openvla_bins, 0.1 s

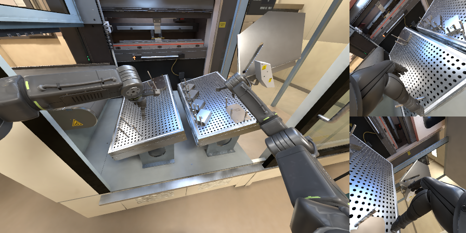R 350 -163 687, 43 40 81, 22 -91 34, 81, tips 13 -10 103, 18 89 104, 3 90 105, -10 90 102, -24 88 86. L -140 -23 525, 0 79 62, 19 60 -77, 81, tips 13 10 103, 18 -89 104, 3 -90 105, -11 -90 102, -24 -88 86. Camera 1299, 0 -79 -62

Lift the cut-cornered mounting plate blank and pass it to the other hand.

128 128 128 128 128 128 255 128 128 128 128 128 128 128 128 128 128 128 128 128 128 128 128 128 128 128 128 128 255 128 128 128 128 128 128 128 128 128 128 128 128 128 128 128
